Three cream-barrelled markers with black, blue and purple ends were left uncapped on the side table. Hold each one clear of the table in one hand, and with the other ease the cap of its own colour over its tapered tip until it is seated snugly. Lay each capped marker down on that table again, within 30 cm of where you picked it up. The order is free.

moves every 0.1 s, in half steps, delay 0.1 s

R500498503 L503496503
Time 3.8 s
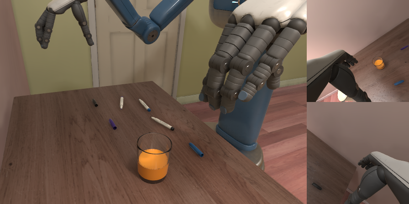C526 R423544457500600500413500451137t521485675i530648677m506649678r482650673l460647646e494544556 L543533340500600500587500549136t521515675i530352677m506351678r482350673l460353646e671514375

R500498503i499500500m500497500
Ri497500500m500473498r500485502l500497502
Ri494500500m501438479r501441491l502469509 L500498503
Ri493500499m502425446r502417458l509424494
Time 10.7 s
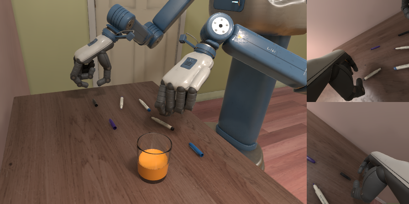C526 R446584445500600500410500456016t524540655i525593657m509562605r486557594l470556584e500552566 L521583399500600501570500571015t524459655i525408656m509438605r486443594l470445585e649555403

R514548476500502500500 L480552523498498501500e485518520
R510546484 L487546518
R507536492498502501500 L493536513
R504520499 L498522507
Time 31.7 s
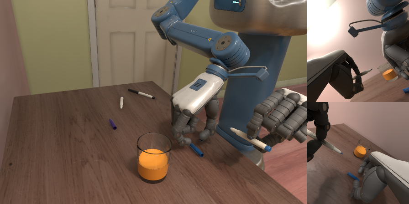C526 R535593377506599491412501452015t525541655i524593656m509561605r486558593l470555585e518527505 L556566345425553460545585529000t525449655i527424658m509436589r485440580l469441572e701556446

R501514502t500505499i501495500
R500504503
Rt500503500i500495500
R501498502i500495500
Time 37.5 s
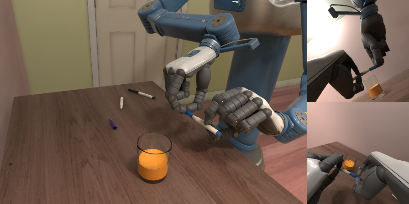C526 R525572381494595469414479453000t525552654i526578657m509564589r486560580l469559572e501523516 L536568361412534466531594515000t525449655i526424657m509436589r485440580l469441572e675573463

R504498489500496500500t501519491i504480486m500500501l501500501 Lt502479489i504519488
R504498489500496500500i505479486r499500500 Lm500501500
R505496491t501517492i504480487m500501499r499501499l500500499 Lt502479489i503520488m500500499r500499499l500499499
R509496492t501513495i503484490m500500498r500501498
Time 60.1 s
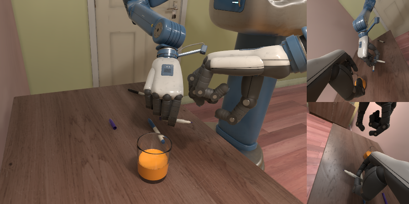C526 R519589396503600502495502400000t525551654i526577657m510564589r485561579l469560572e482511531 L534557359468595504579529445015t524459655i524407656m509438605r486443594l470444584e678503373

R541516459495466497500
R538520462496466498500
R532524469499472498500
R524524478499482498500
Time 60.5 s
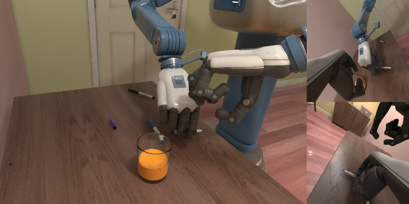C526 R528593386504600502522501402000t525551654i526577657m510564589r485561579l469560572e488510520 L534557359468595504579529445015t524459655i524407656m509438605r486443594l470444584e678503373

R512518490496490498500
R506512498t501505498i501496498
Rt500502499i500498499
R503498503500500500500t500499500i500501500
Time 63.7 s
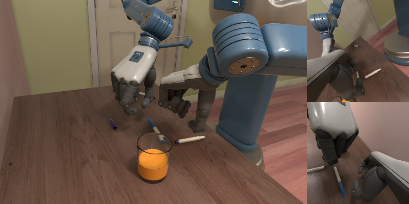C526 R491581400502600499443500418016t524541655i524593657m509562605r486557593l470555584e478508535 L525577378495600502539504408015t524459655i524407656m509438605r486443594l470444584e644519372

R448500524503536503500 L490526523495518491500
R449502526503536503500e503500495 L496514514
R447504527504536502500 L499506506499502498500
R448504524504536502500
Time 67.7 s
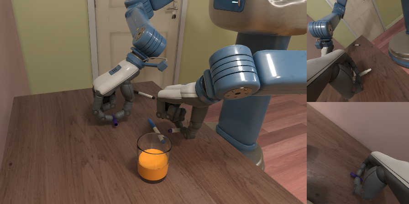C526 R472593404500600499408499460000t525552654i526578657m509563593r486559583l469558575e485515529 L522586382487599510548515414000t524449654i526423657m509437593r486441583l469442575e646525376

R510466510497510500500m500500497r500502498l500501498 L460474489518474522500m500499497r500499497l501499498
R513462510497512500500r500502498e499490493 L460476489518474522500
R513464513499516498500e500490490 L461478490518474522500
R513468513499518498500e502494490 L461480490518474522500
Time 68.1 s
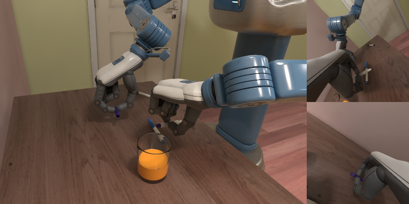C526 R475585406500600497405499468000t525553654i526578657m509563590r486561580l469559573e484514530 L512580380469593519560534427000t524448655i526423657m509436590r486440580l469440573e648529379

R514472512497516500500 L461484490518474522500
R514472512497516500500 L461484493516474523500
R514476512497516500500 L461486493515472522500
R513478510497516500500 L461486493516472520500
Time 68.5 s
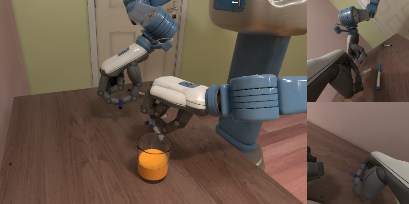C526 R478580408500600494402499480000t525553654i526578657m509563589r486561580l469559573e483514530 L502576377451584523565553445000t524448655i526423657m509436589r486440580l469440573e650537384

R515478509499516498500 L462486494518474522500
R516480507499516498500 L461488496516474523500
R515482506497516500500 L459490497516472523500
R514482504497518500500 L459488500518472522500
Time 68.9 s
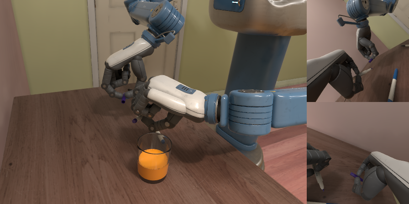C526 R481576409500600491400499493000t525553654i526578657m509563589r486561580l469559573e485515529 L493572375435572523564569466000t524448655i526423657m509436589r486440580l469440573e650546393

R515484503497518500500 L460490501518472522500
R514486499497516500500e514496479 L460490504515474522500
R511488491499512498500e510484474 L465492510512476518500
R506490488499508498500e507480474 L471492515513480516500
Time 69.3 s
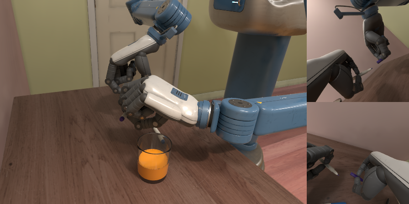C526 R483573408499599488400500505000t525553654i526578657m509563589r486561580l469559573e487515526 L483570374421559518557581488000t524448655i526423657m509436589r486440580l469440573e646557405

R502494493e503482482 L484496515508488509500
R500496497e498482488 L494498512501494504500
Re498488491 L498496507
hold
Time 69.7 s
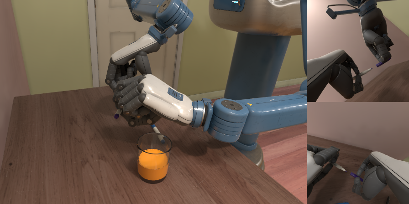C526 R484572407499599488400500508000t525553654i526578657m509563589r486561580l469559573e487511522 L480569376416553514553585496000t524448655i526423657m509436589r486440580l469440573e644563414

hold
hold
R503498495493500501500e500496497 L501496504
R504500486488500502500e499492498
R502500483e501486489
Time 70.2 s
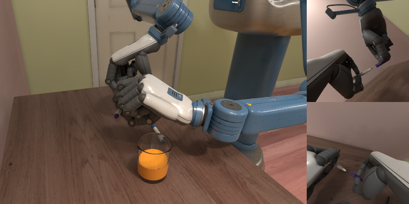C526 R484572406499599486400500508000t525553654i526578657m509563589r486561580l469559573e487510522 L480569377416553514553585496000t524448655i526423657m509436589r486440580l469440573e644563414

R500498484e503482482
R500496490
L501496502501500502500
hold
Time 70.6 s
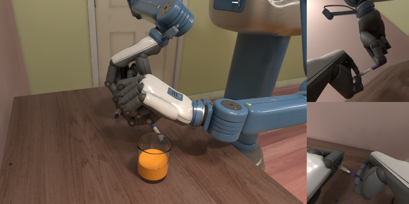C526 R484573402498599483400500508000t525553654i526578657m509563589r486561580l469559573e487507520 L480569377416553514553585496000t524448655i526423657m509436589r486440580l469440573e644563414

hold
Rt500504499i501493496m500501499
hold
hold
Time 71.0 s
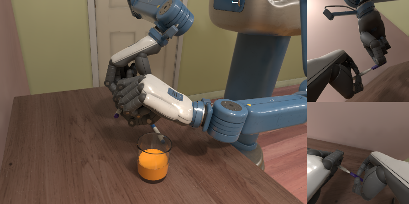C526 R484572402499599483400500508000t525553654i526578657m509564589r486561580l469559573e487507520 L480569377416553514553585496000t524448655i526423657m509436589r486440580l469440573e644564414

R503496503
R505496503
hold
R503496503
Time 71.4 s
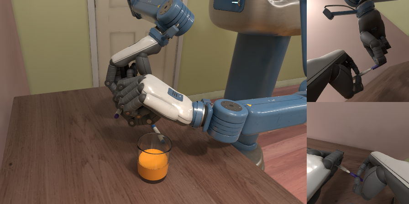C526 R484572402498599483400500508000t525552654i526578657m509564589r486561580l469559573e487507520 L480569377416553514553585496000t524448655i526423657m509436589r486440580l469440573e644564414

hold
hold
hold
R498496501
hold
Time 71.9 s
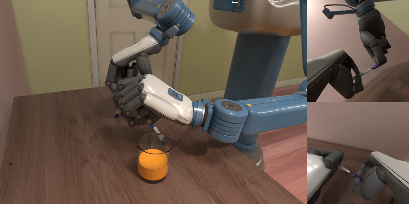C526 R484572402499599483400500508000t525552654i526578657m509564589r486561580l469559573e487507520 L480569377416553514553585496000t524448655i526423657m509436589r486440580l469440573e644564414

R500498500
R500498500
R500496497
R499496496
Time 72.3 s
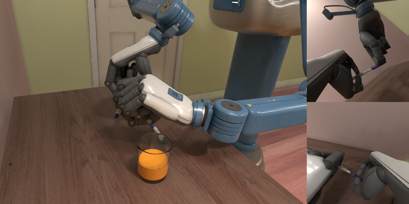C526 R484572401499599483400500508000t525552654i526578657m509564589r486561580l469559573e487507520 L480569377416553514553585496000t524448655i526423657m509436589r486440580l469440573e644564414

R501496494
R501498494
hold
hold
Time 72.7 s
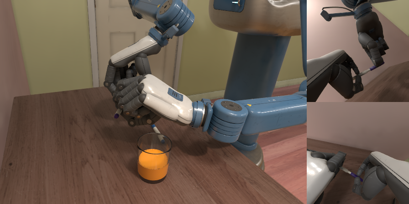C526 R484572400499599483400500508000t525552654i526578657m509564589r486561580l469559573e488507518 L480569377416553514553585496000t524448655i526423657m509436589r486440580l469440573e644564414

hold
R497500500491498502500t501509497i503488493m500499502r499499501l501500501 Lt502489495i502511494m500500501r500500501l500501501
R495504497486496501500t502516493i504482488m500499503 Lt503482491i504518489m500501502
R493506495483496501500t502518491i504480486m500500501 Lt503480489i504520487m500500501
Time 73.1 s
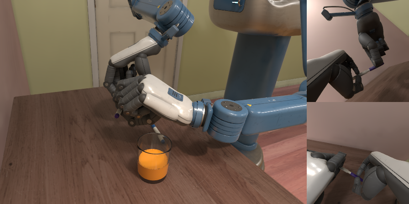C526 R483572399498598479400499507000t525553654i527578657m509564590r486560581l469559573e487507519 L480569377416552514553585496000t524448655i526423657m509436590r486440580l469441573e644564414

R493504495483496501500t502519491i504479486r500501499l500500499 Lt503479489i504521487m500500499r499499499l501500499
R497502497
R500498497m500500499
R500496497 Lr500499499
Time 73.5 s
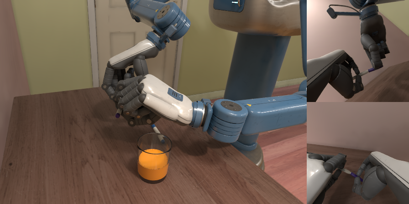C526 R482573397498596471400500504000t525553654i526578657m509564590r486561580l468559573e486510524 L480569377416553514553585496000t525448655i527424657m509436590r485439580l469441573e644564414

hold
hold
R500498503497496500500
R497498503498494501500
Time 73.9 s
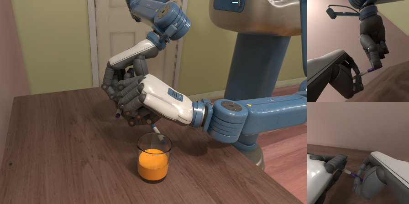C526 R482573396498596471400500504000t525553654i526578657m509564589r486561580l468559572e486510523 L480569377416553514553585496000t525448655i527424657m509436589r486439580l469441572e644564414

R496498501498494501500
R496498495500494500500e499492496
R499498493e504492489
R501496492e509496485
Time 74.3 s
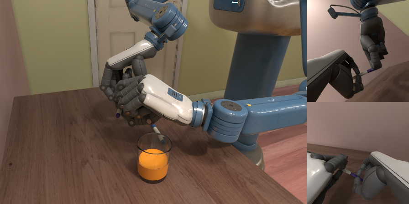C526 R481573396499596470400499499000t525553654i526578657m509564589r486561580l468559572e485509525 L480569376416553514553585496000t525448655i527424657m509436589r486439580l469441572e644564415

R501496489e510498487
R503494488
R502494486
R503494485
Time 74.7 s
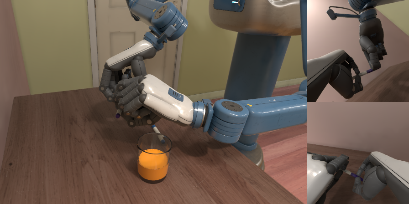C526 R481573394499596471400499499000t524554654i526578657m509564589r486561580l468559572e486509523 L480569375416553513552585496000t522448655i527424658m509436589r486439580l469441572e643563414

R503494485
R505492483t504517492i505479485r500500499
hold
hold
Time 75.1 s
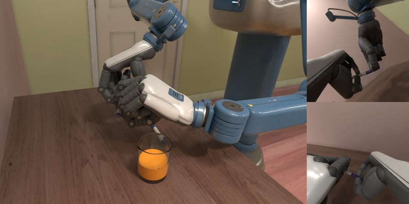C526 R481573392499596471400499500000t522554654i526578657m509564589r486561580l468559572e487508521 L480568375416552513552585496000t521447654i527423658m509436589r486439580l469441572e643563414

R505494493 Lt508480489l500499500
hold
hold
R506494498
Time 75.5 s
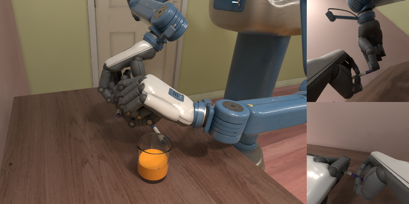C526 R481573392499596470400499500000t522554654i526578657m509564589r486561579l468559572e487508521 L480568375416553514553585496000t521447654i527424658m509436589r486439580l469440572e643563414

R507494505
R505496509
R504498512t506517493
R504498512
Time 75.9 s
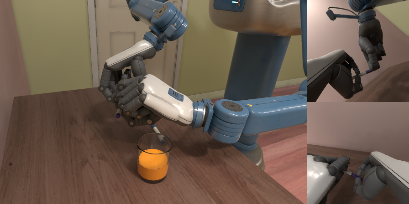C526 R481573393499595470400499500000t523554654i526578657m509564589r486561579l468559572e486509522 L480569376416553514553585496000t522448655i527424658m509436589r486439580l469440572e643563414

R503500513500500500500
hold
hold
R501498504
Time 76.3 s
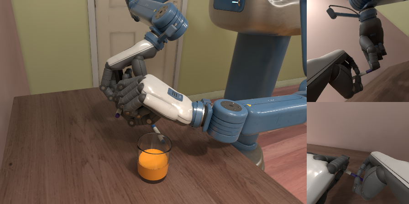C526 R482573395499595470400499499000t525554654i526578657m509564589r486561579l468559572e485510524 L480569377416553514553585496000t523448655i528424658m509436589r486439580l469440572e643564415

Lt507479489i503520486
Rt503516493i505480486 Lt505484492i502516489
Rt502512496i504484489 L501496502t502494498i501506497
Rt501509497i503486490 L501496504t499500500i501500500
Rt502507498i503487491 Lt500501500i500499500
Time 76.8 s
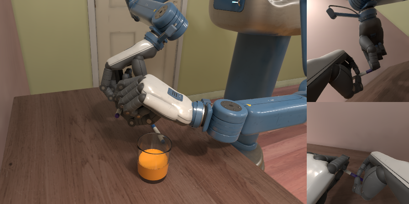C526 R482573395499595470400499499000t525553654i526578657m509564589r486561579l468559572e485509524 L480569377416553514552585496000t523448655i528424658m509436589r486439580l469440572e643564415

Rt501506498i502488492 L501496504
Ri502490493 L501498504t500502500i500499500
Rt501505499i502490494 L502498506t500503500i500497500
Ri502491494 L504494502t500506499i499492499m500501505r500502503l501502503
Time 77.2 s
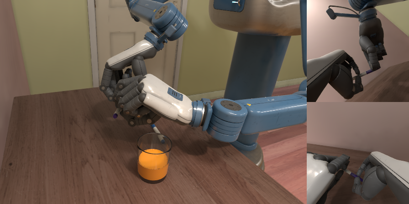C526 R482573395499595470400499499000t525553655i526578657m509564589r486561579l468559572e485510524 L480569377416553514553585496000t523450655i528422658m509436589r486439580l469440572e644564415

R501500504 L509490495t501509500i498489499m500502509r500503505l500502504e496500498
R500512513504500499500t500505498 L520484484t500511501i497488499m500502510r500503509l501503508e505496493
R497530525510500500500i502492495 L525482477t501507500m500500509r500502507l501501505e510492487
R496552537513500500500e504512502 L513490487t501502499m500500506r500500505l501500504e498494491
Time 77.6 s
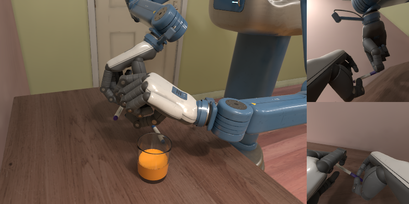C526 R481576397500596473400500499000t525552655i526578657m509564589r486561579l468559572e485510524 L483567375416552514552585496015t523461655i525409657m509439600r486442587l469444579e645563414

R497570544516500500500e508518504 L494502505t501498499m500499504r500500503l501500502e484502503
R498570535514500499500e513522500 L479510519r500500503l500500502e476506509
R499558524510500500500e515522496 L476512522r500500503l500500502e475508510
R500542513e513518494 L487506516r500501502l500500502e482506507
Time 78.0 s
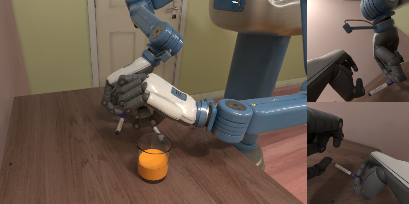C526 R480591405500599483400500499000t525552655i527578657m509564589r486561579l468559572e486514526 L481568376416553514553585496016t524460654i524407657m509438605r486442592l469443582e645563414

R501530507503500500500 Le490502503
R503518503 Ll501501501
R503508503t500504499i501494496 Lm499500501l501501501
Rt500501500i500498499 L500498503
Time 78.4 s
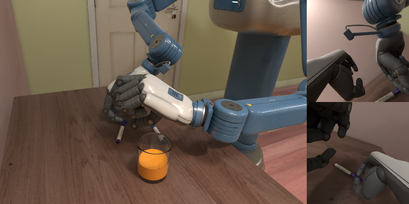C526 R481597406500599485400500499000t525552655i527578657m509564589r486561579l468559572e488516525 L480569377416552514552585496016t524460654i524407657m509438605r486443593l470444584e643564415

Rt500499500i500501500
R500496503
R500496503t500499500i500501500
R500496503t500499500i500501500
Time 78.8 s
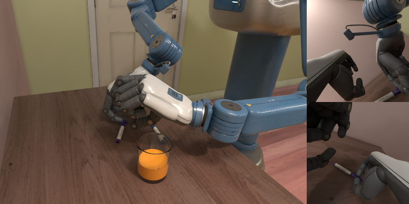C526 R480597406500599485400500499000t525551655i527579657m509564589r486561579l468559572e488517526 L480569377416553514553585496016t524460654i525407657m508438605r486443593l470444584e643564415

R500494503t500497500i500503500
Rt500493500i499508500m500499505r500499502l501498503
R501496502t499491500i498511500m500499508r500499505l501499505
Rt499492500i498510499m500500508r500498505l502497505
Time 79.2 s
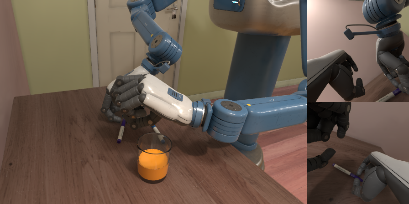C526 R480597406500599485400500499007t525546655i526585657m509563592r486560581l469558574e488516526 L480569377416553514553585496016t524460654i525407657m508438605r486443593l470444584e643564415

Rt499496500m500500508r500498509l501498506
Rt500499500m500499507l500500505
Rm500499506r500499507l500500504
R501490502r500500503
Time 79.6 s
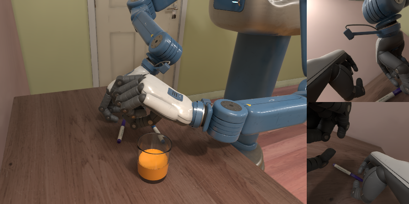C526 R480597406500599485400500499016t524540655i524593656m509562603r486558591l469556581e488516526 L480569377416553514553585496016t524460654i525407657m508438605r486443593l470444584e643564415

R503478503r500500502l501500502
R504460505r500500501l501500502
R506444508
R513422513e480468503
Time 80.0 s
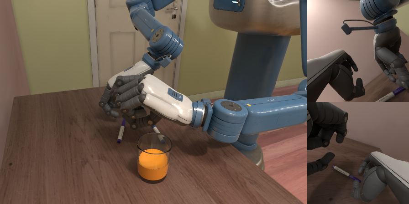C526 R481591406500599485400500499016t524541655i524593656m509562605r486557594l470556584e487515526 L480569377416552514553585496016t524460654i525407657m508438605r486443593l470444584e643564415

R519410518e477462503
R522418521e481470505
R522440521e488480504
R516468513e496488498
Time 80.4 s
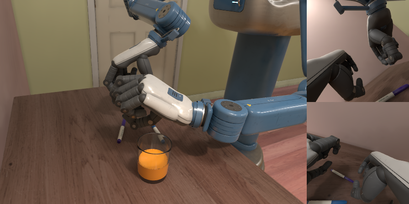C526 R485574410500599484400499499016t524541655i524593656m509562605r486557594l470556584e482509528 L480569377416552514552585496016t524460654i525407657m508438605r486443593l470444584e643564415

hold
R500498503
hold
hold
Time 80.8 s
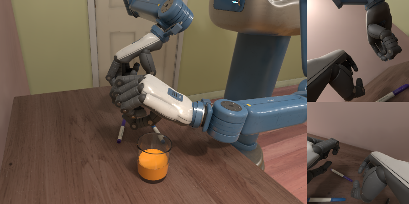C526 R486572411500599485400500499016t524541655i524593656m509562605r486557594l470556584e481507529 L480569377416553514553585496016t524460654i525407657m508438605r486443593l470444584e643564415

hold
L501482502
L503464500
L510440497
L519422492
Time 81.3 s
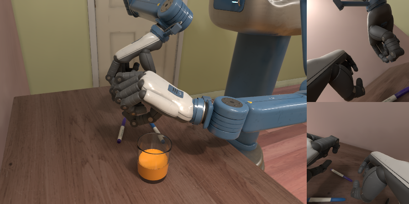C526 R486572411500599485400500499016t524541655i524593656m509562605r486557594l470556584e481507529 L480565376416552514552585496016t524460654i525407657m508438605r486443593l470444584e644563413

L528414490e532464454
L531422488e531466459
L527440489500500500500e520474471
L519462492
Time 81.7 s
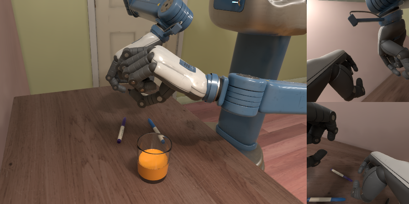C526 R486572411500599485400500499016t524541655i524593656m509562605r486557594l470556584e481507529 L486549374416553513553585496016t524460654i525407657m508438605r486443593l470444584e653555403

L510480497
hold
hold
hold
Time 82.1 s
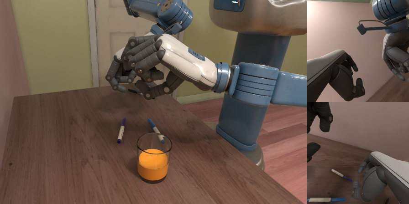C526 R486572411500599485400500499016t524541655i524593656m509562605r486557594l470556584e481507529 L488544372416553514553585496016t524460654i525407657m508438605r486443593l470444584e655552400

hold
hold
hold
hold
